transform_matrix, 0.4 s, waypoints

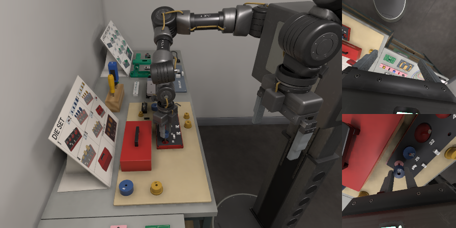R 473 -219 86, 0 0 -100, -83 -56 0, 29. L 371 230 421, 0 0 -100, 0 100 0, 110. Base. Camera 713 523 755, -27 -76 -59, -95 32 2
right matrix: 0.562 -0.827 -0.001 0.473 -0.827 -0.562 0.000 -0.219 -0.001 0.001 -1.000 0.086; gripper: 0.029
left matrix: -1.000 -0.001 0.000 0.371 -0.001 1.000 0.000 0.230 0.000 0.000 -1.000 0.421; gripper: 0.110
base: 0.000 0.000 0.000

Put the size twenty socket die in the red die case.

right matrix: 0.563 -0.827 -0.001 0.473 -0.827 -0.563 0.000 -0.219 0.000 0.001 -1.000 0.056; gripper: 0.000
left matrix: -1.000 -0.002 0.000 0.371 -0.002 1.000 0.000 0.230 0.000 0.000 -1.000 0.421
